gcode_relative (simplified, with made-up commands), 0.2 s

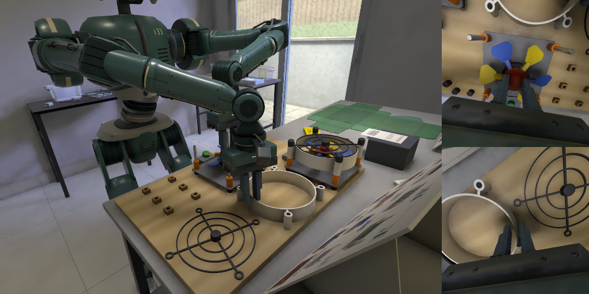R 580 27 56, 8 -2 -100, -23 -97 0, 17. L 416 95 96, 0 0 -100, 2 -100 0, 24. Base. Camera 912 -298 394, -73 54 -42, 61 79 -4

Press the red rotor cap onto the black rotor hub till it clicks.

T1 G91 G1 X-0.1 Y-0.5 Z-0.2 A0.0 B0.0 C0.0 S1.3
T2 G91 G1 X0.0 Y0.0 Z0.0 A-0.1 B-0.2 C0.0 S38.6
